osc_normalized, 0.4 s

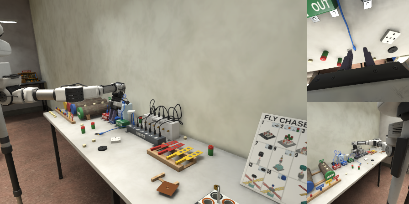R 779 48 107, -35 -11 -93, 30 -95 0, 32. Base. Camera 597 -1282 504, 34 91 -22, 93 -36 -4

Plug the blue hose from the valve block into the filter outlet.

[-0.170, 0.056, -0.121, -0.069, 0.240, -0.085, 0.41, 0.000, 0.000, 0.000]
